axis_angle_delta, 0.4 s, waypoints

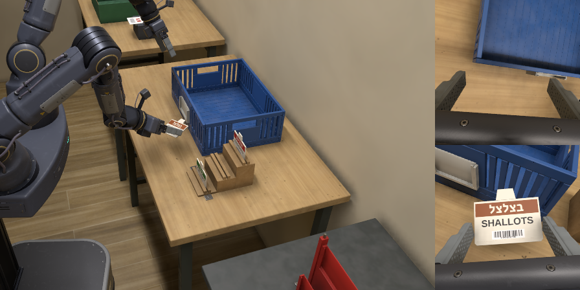R 492 148 99, 72 41 -55, 61 -76 23, 89. L 485 462 225, 42 -14 -90, 31 -91 28, 106. Base. Camera 517 -1111 1024, 9 78 -62, 100 -7 5

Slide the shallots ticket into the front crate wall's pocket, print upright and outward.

right position: -1.9 8.1 4.1; rotation: 0.07 -0.98 0.19 26.1; gripper: 8.6
left position: -1.0 -8.2 0.4; rotation: -0.93 0.36 0.11 17.8; gripper: 10.5
base: 0.0 0.0 0.0
